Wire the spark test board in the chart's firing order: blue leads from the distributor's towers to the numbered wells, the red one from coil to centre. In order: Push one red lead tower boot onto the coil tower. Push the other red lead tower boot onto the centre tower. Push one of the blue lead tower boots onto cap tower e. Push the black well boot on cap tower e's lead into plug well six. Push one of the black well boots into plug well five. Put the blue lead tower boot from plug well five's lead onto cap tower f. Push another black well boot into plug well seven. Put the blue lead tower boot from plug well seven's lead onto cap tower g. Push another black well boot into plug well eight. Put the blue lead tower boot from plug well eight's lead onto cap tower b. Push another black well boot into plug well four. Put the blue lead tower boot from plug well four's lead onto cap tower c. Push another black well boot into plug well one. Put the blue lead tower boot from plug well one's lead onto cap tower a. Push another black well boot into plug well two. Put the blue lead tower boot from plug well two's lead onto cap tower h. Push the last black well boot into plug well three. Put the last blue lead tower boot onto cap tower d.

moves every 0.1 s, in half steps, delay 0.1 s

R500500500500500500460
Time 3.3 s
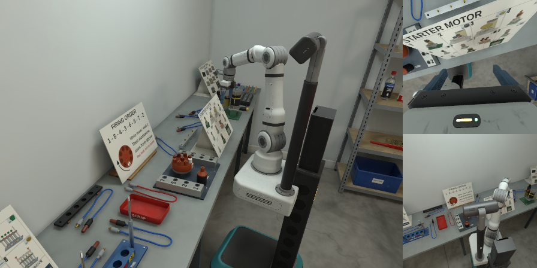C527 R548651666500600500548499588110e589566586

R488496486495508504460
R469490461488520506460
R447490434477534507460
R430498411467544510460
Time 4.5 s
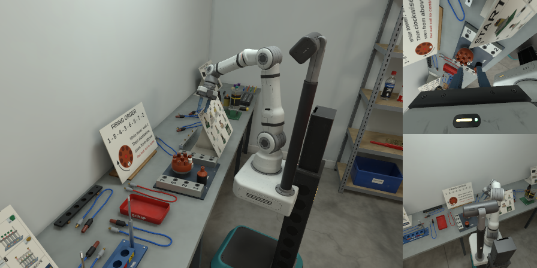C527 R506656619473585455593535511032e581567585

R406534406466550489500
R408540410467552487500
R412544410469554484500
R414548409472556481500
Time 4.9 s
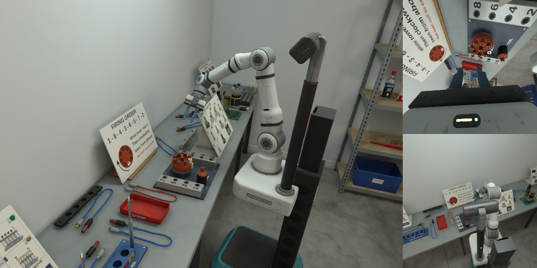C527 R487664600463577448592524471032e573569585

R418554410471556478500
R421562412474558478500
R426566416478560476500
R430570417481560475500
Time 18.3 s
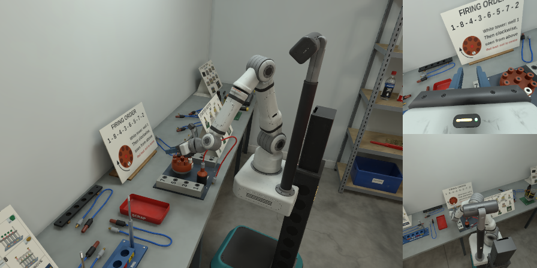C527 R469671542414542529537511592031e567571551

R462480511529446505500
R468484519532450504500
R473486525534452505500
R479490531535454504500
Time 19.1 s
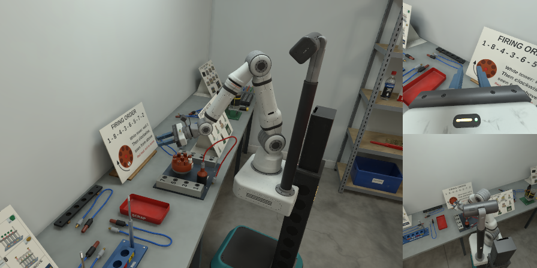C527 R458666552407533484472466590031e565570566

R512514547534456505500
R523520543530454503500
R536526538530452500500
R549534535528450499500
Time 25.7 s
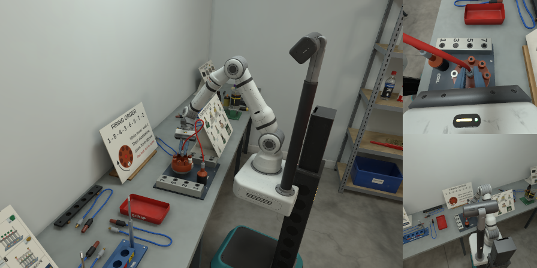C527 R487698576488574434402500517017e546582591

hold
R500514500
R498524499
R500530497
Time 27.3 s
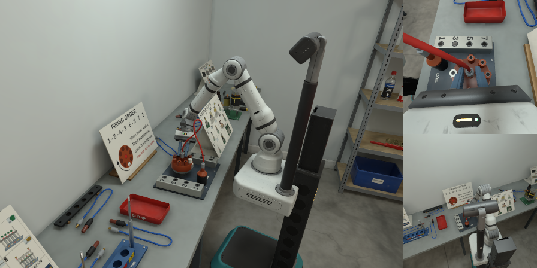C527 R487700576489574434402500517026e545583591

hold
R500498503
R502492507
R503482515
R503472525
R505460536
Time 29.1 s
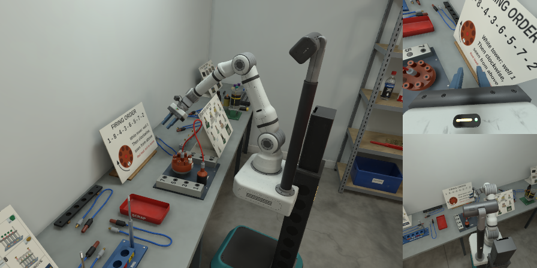C527 R456674619431565468439470573031e556578596

R451490624507570508500
R463504618509572502500
R473520611509570494500
R483536598508570486500
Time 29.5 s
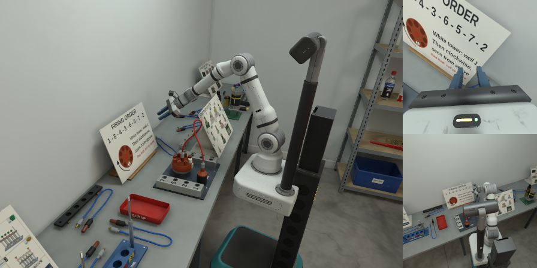C527 R446673643422562508481464591031e553580597

R489548584506568482500
R496558565501566478500
R500566553495562476500
R504570544487560477500
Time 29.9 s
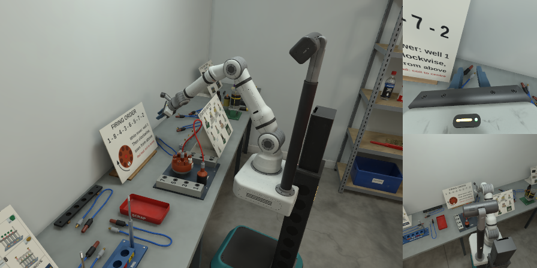C527 R445683659442570541519462591031e542587598

R506574538481558483500
R505574534473558489500
R503574530468556496500
R499572527463550502500
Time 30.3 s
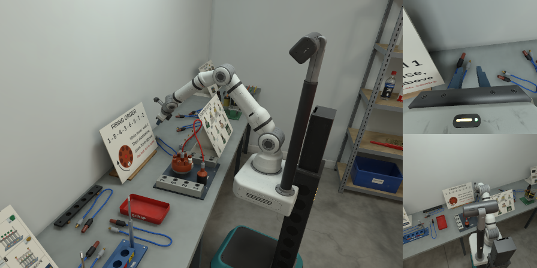C527 R445697667469582548551472582031e531599603

R496566525465544506500
R493556520468538509500
R490550513472532507500
R490544510478522506500
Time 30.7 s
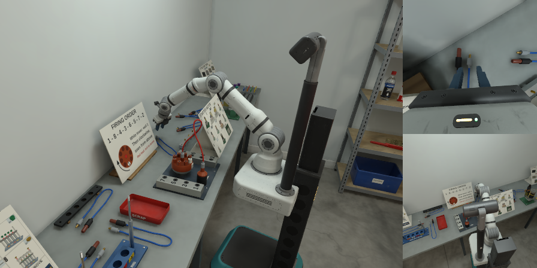C527 R444710671478591535574492567031e525610611

R493536510486514505500
R495520506493506502500
R499506502
R500500500
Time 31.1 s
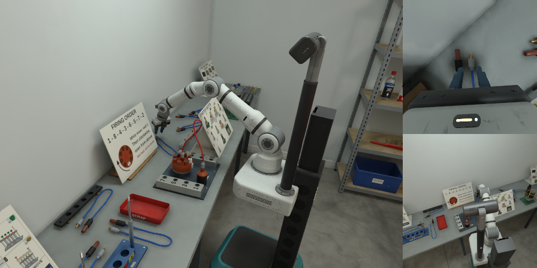C527 R443716673479593529580500560031e524615613

hold
R499502502
R498524509
R498546519
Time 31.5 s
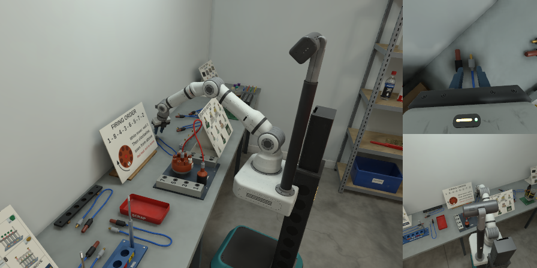C527 R443718673479593529580500560031e523616614

R494552521
R492542517
R493528510
R495520506
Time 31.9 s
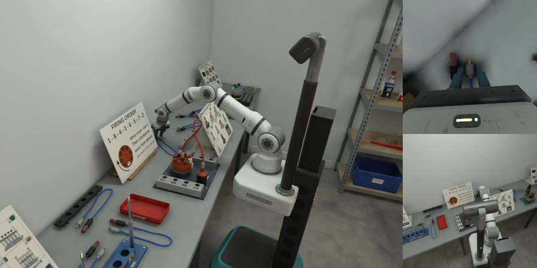C527 R441727677479593529580500560031e521624617

hold
hold
hold
R500500500502498501469
hold
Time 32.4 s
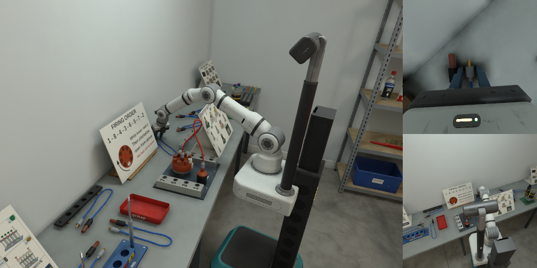C527 R441728677479593529580500560031e520625617

R500498500500500500500
hold
hold
R501500498
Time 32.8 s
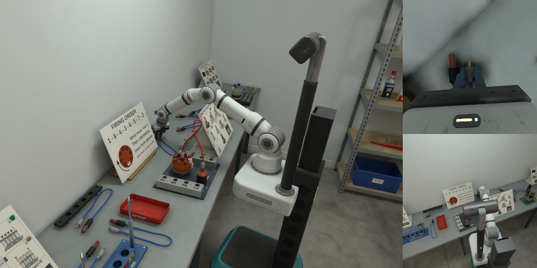C527 R441728677478593529579500561018e520625617

hold
hold
R507478488492506501500
R515454474483514502500
R526428452470524503500
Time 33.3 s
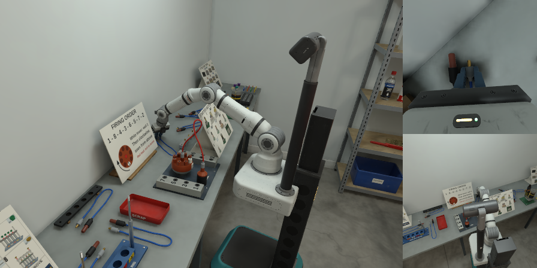C527 R442726676479594526581502558017e522621616

R532422431459530501500
R534420410447532500500
R534422395441532498500
R537428382437528497500
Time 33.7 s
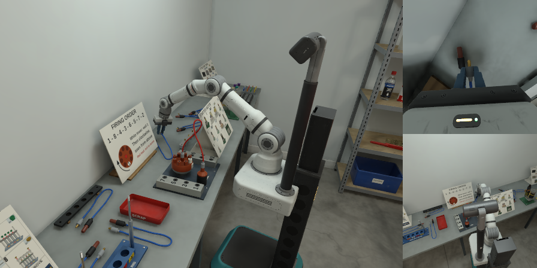C527 R448711661480598502591517538017e529608614

R539438376434524495500
R541452373433518492500
R544464373433514489500
R547472372433512486500
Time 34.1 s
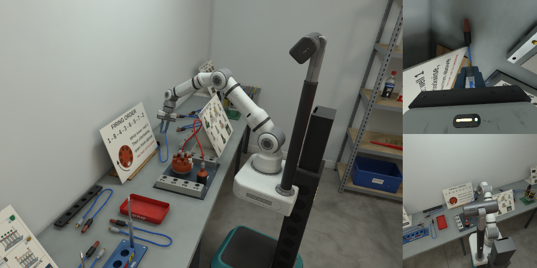C527 R456699636482591463596525513017e534601611

R550476372431508482500
R550478375432502481500
R551478378433498479500
R552480379440490477500
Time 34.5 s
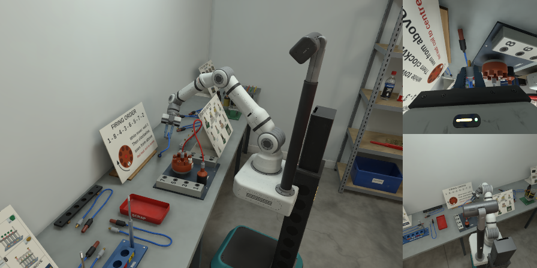C527 R465695611489567427599515499017e534601611

R551482383445482476500
R542492396459480481500
R531498413473484487500
R521502433486490492500
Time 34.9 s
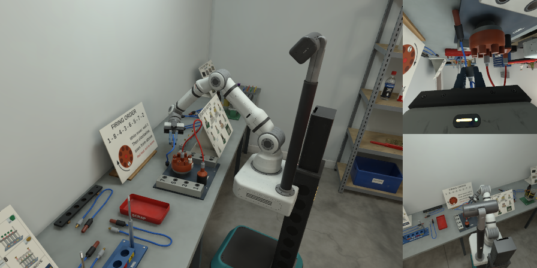C527 R474692589505540409600502506017e529604607

R512504451
R505504474
hold
hold
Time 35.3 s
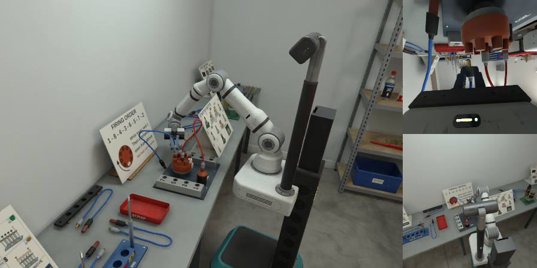C527 R476693580509536407600499509017e528603605

R500500500
hold
hold
hold
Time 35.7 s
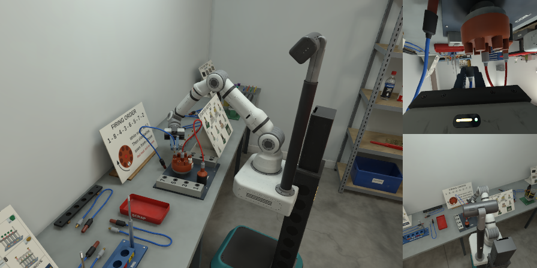C527 R476693580509536407600499509017e528604605

hold
hold
hold
hold
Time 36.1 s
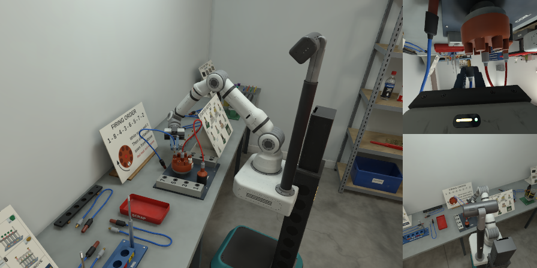C527 R476693580509536407600499509017e528604605

R502510497
R504522495498500499500
R502524494
R500518497
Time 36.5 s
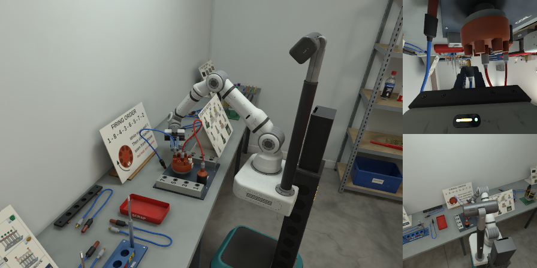C527 R477695580509536407600499509017e526606605

R500512500
R502512501
R500510500
hold
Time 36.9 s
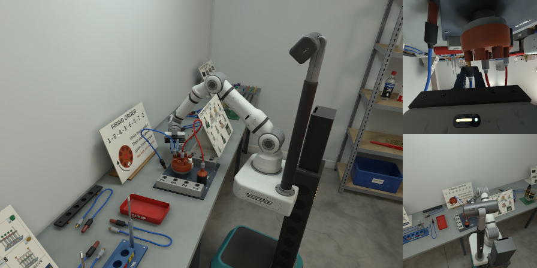C527 R477698580509535407600499509017e525607606

hold
R498516499
R500526497
R500530497
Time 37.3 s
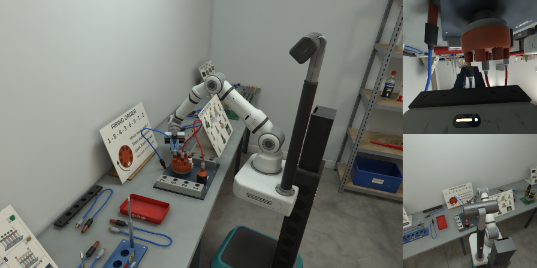C527 R477699580509535407600499509017e525608606

R501534496
R499530494
R498526496
R500514497
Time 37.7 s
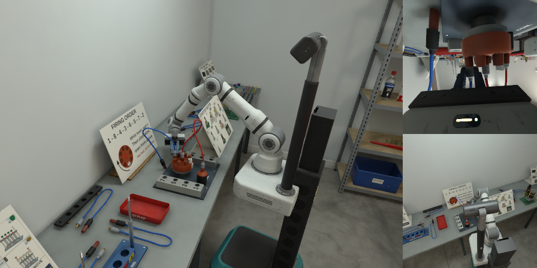C527 R477700580509534406600500509017e524609607

R498502499
R498500499
hold
hold
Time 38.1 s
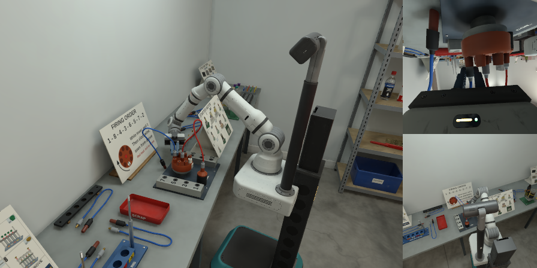C527 R477700580509535407600499509017e525608606

hold
hold
hold
hold
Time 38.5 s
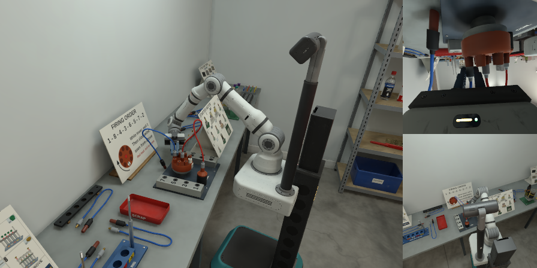C527 R477700580509536407600499509017e525608606

R500500500500500500510
R500498500500500500509
hold
R500498500
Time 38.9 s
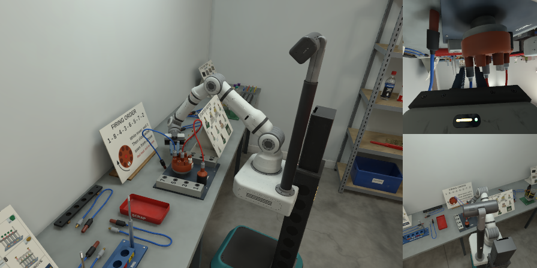C527 R477700580509535407600499509026e525608606

R499500502
R499498504
R499494514
R498488529
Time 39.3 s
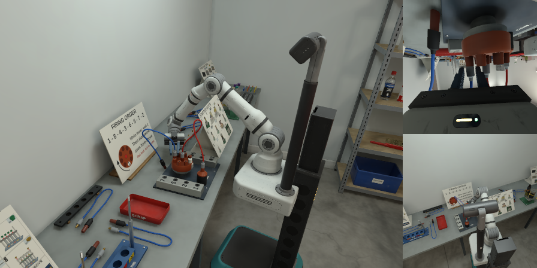C527 R477700580509535407600499509026e525608607

R495482549
R492476570500500503500
R492468590500500510505
R497462606498500519500
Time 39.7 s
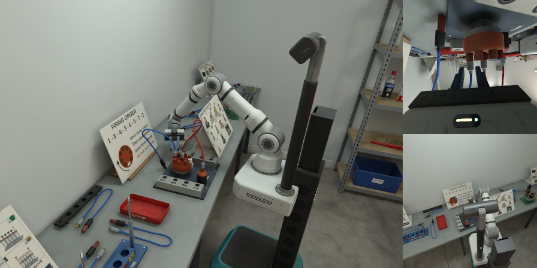C527 R475696592508536407600500509026e527609612

R504460616499500527500
R509460620502500537500
R516460618504498544500
R520458616508498546500
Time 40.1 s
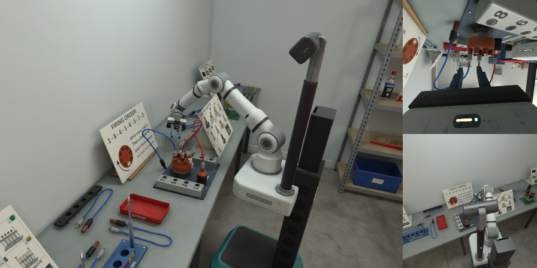C527 R476688615501538407597521509031e534610623

R524456614511496548500
R528452612514496551500
R532450610518494552500
R533446608523494553500
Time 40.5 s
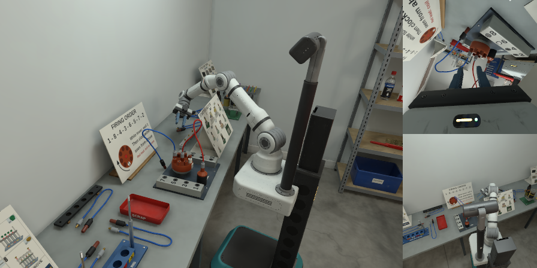C527 R482679638489543411584552515031e543608631

R537444606527496551500
R541444604532500547500
R551450602535506539500
R559456600536514532500
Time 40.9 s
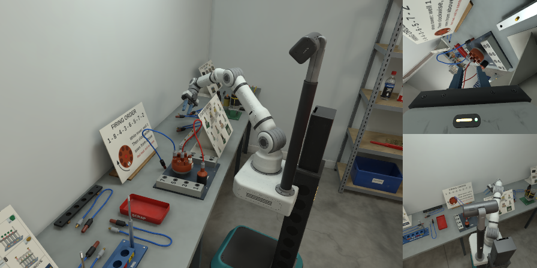C527 R490668660474554420562573530031e555603634

R567470597534522521500
R574482591530532513500
R573490579526534505500
R570494566522532501500
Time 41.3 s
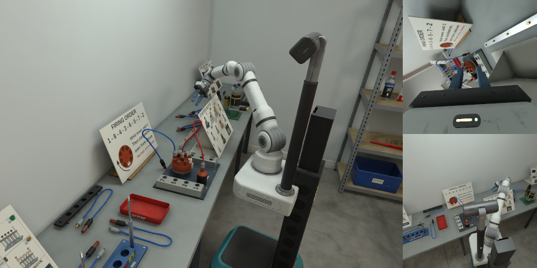C527 R504662679453565441557574536031e569594633

R556496552514526498500
R541494542508518499500
R524492528506510499500
hold
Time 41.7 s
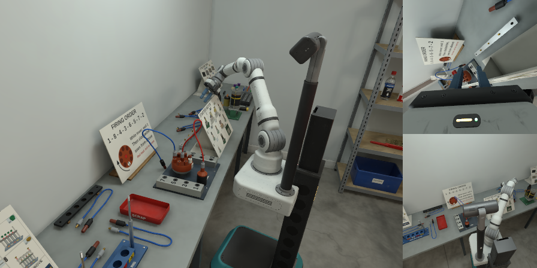C527 R514661690445570455563570533031e576591632

R502498501
hold
hold
B500500501
B500500506
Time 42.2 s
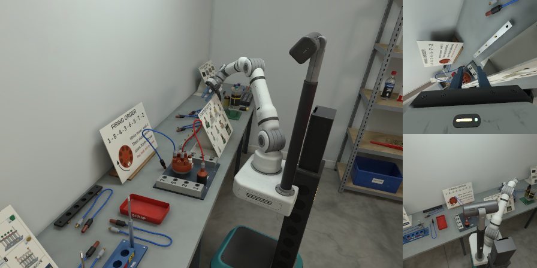C527 R515660690445571456563570534031e576591632

B500500513
B500500523
R498500499 B500500533
B500501542
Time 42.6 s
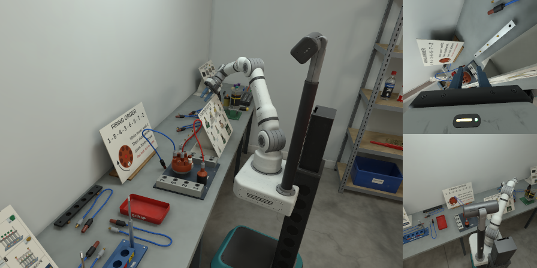C527 R511660688446571455562570535031e574591631

R498500499 B501501551
B501502560
R498500499 B501502569
B500503576
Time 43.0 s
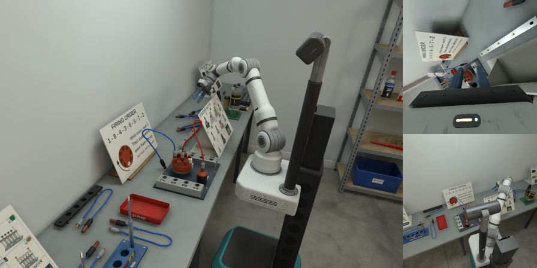C527 R498660677451571449558570542031e566591627

R498500499 B500504585
B501505591
R500500497 B501506598
B501508603
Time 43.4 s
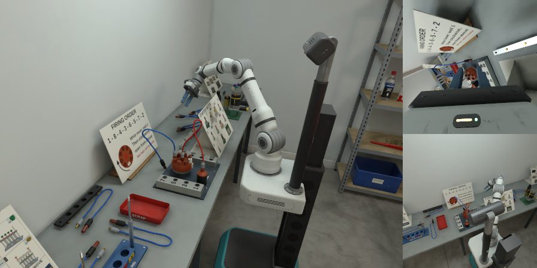C527 R479660656461571441550570551031e555591620

R498500499 B501509608
R498500499 B501511613
B501513616
B502515619
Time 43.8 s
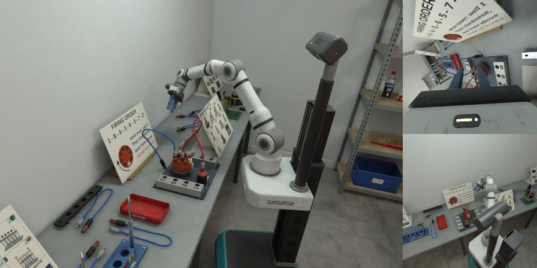C527 R461660625475571434537570561031e543590608

B503518621
R500500497 B504520621
B503521623
R502498501 B504524623
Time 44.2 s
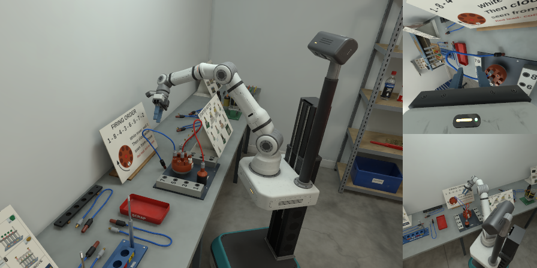C527 R449660586494571430519570569031e533590590

B506527617
B505526614
B505529610
B506533596
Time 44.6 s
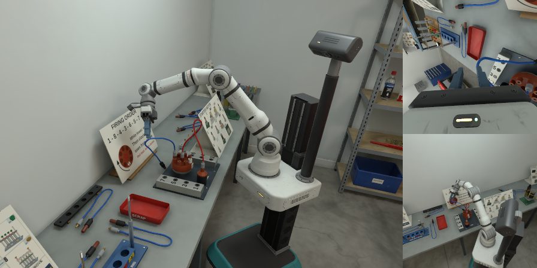C527 R447660541513571431499570571031e526590568

B502531592
B503534589
R500500500 B505539574
B500536571
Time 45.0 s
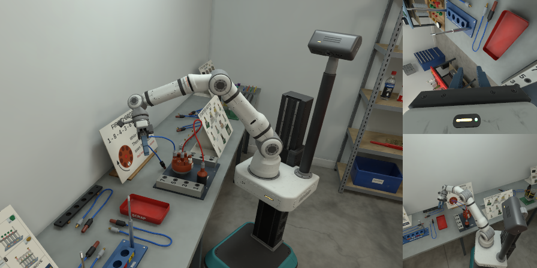C527 R454661501529571436482569570031e525590548

B499538572
B501543561
B499542559
B498543557
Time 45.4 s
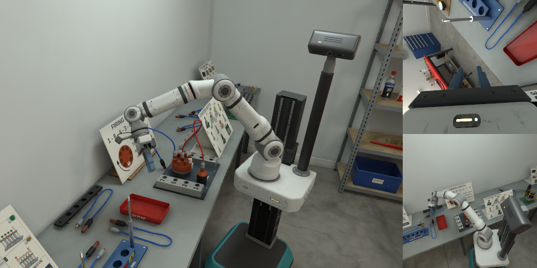C527 R466660475541571443470570565031e527590533

R499498504 B500546542
B498547536
B498547533
B497549525
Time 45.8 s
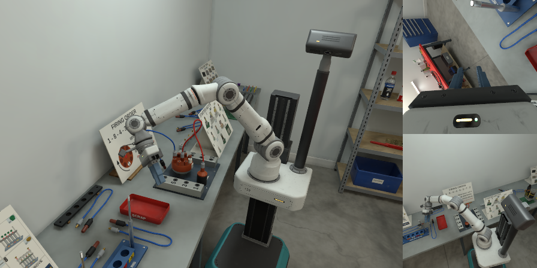C527 R475660460547571448463570561031e529590524

B496549520
R499500502 B496550514
R500498503 B500500500
hold
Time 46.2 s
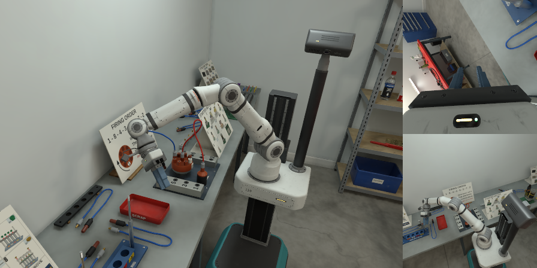C527 R479660456549571449461570560031e531590523

hold
hold
hold
hold
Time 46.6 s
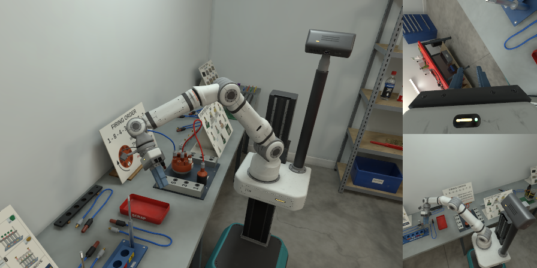C527 R477660457548571448462570560031e529590523

hold
hold
hold
hold
B500500500
